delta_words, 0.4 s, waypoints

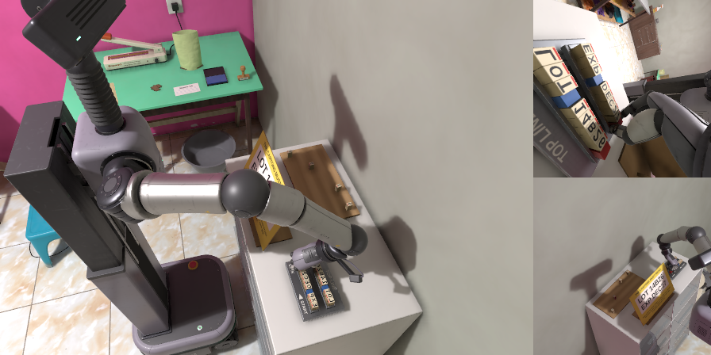R 73 863 421, -9 94 34, -96 0 -27, 2, tips 11 30 104, 13 51 105, 6 37 53, -8 36 47. Base. Camera 899, -1 76 65, 100 2 0

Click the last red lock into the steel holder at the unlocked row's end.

R up 4 near 1 tipaway 0 close 2t508539475i509461474m500500500r500500500 B500500500
